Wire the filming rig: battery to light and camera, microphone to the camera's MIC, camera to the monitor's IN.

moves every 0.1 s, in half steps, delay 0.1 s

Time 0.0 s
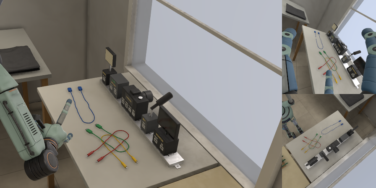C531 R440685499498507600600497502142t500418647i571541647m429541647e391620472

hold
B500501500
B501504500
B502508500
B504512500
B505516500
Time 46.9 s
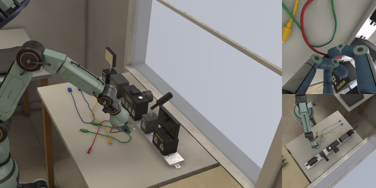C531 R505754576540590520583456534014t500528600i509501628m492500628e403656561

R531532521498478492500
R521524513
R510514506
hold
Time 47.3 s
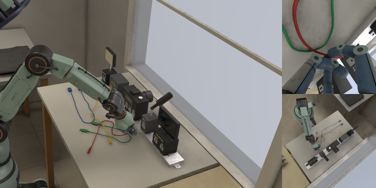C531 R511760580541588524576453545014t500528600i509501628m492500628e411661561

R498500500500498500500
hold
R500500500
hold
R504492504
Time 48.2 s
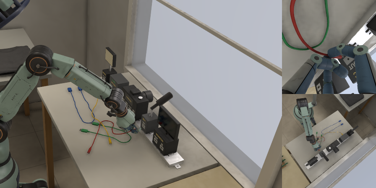C531 R512757582539589523576454546014t500528600i509501628m492500628e411661562

R516496511
R516500509502500498500
R516500509502500496500
R516500509504500490500
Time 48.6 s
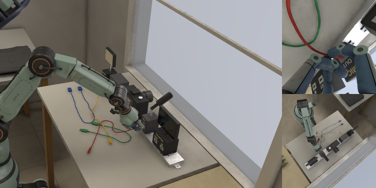C531 R515756584539589523576455546014t500528600i508501628m492500628e413663563

R518500511507500486500
R518500509509500484500
R522498509509502482500
R522500509507502486500
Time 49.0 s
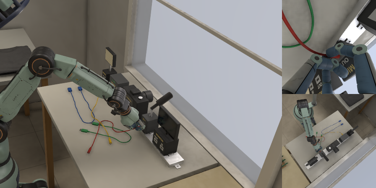C531 R518755585546584527572447544015t500528600i508497626m492496626e413662562

R522500509504500492500
R516500507502500496500t500500501m507503499
Ri493504498
R506502502
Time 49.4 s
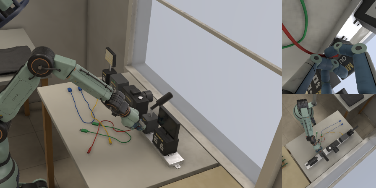C531 R520755586552580530569440541017t500528600i509494624m492494624e413662562

R496502498t500500502
R490502494i492505498
R486502493
R488500495
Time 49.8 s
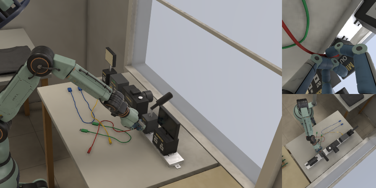C531 R519755586552580530568440541015t500528602i509497627m492497626e412662562

R494500498
hold
hold
R496488498t500477521i508508505m491509505
R494474496t500454530i510510506m489511506
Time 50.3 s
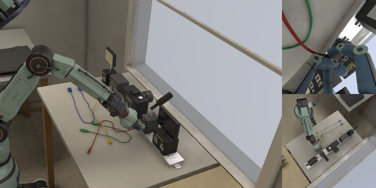C531 R518755585552580530569440541015t500528603i509500628m492500628e411661562

R489458487498502504500i511511505m488512505
R483454475493502512500i505506502m495507502
R478458459489504520500t500490503i500501500m501501500
R474466449487506525500i497499499
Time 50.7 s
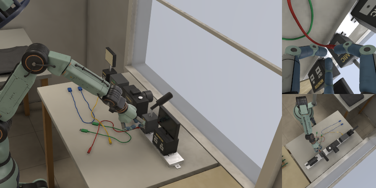C531 R515748582549583528571444542024t500485632i519510634m481511634e407659561

R480476459489506522500m503498499
R487486473491504516500
R493494486
hold
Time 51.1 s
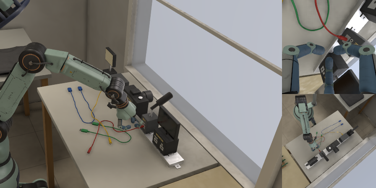C531 R511742573537591519580458543022t500481633i516510633m484510633e406658560

hold
hold
R494502504498490500500
R486500505494480500500
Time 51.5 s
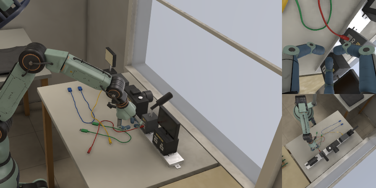C531 R510742573536591519580459544022t500481633i516509633m484510633e406658560

R476498507488466499500
R468498509486454501500
R464500508486450501500
R462500508486448499500
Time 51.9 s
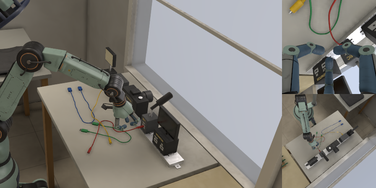C531 R504742575530593520565464567022t500481633i516509633m484510633e404657560

R462500510486448499500
R464500510488448499500
R464502508488448501500
R464500508488446501500
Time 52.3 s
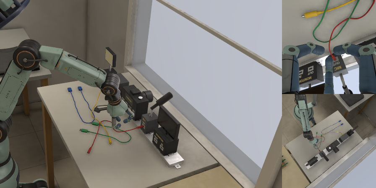C531 R496742577523595522533472590022t500481633i516509633m484510633e400655560

R466500511490446504500
R466502511492448504500
R466502509492448504500
R464502508492448506500
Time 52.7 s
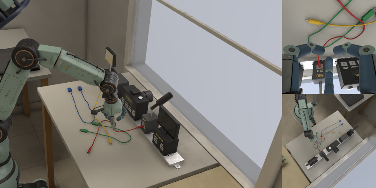C531 R488743579512597521496479598022t500481633i516509633m484510633e399654561

R464504510494446506500
R466506511496446508500
R466506511496448508500
R468506509498448510500
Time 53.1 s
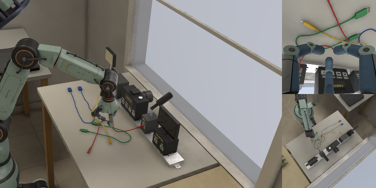C531 R480743581499598519458482589022t500481633i516509633m484510633e398654561

R466506509497448512500
R466508511499448512500
R468508511501448512500
R468508509503448514500
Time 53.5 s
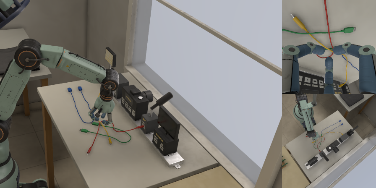C531 R472745583485598515429479567022t500481633i516509633m484510633e400655562

R468508511505450514500
R466508511507450514500
R468518509507454514500
R474530507507462512500
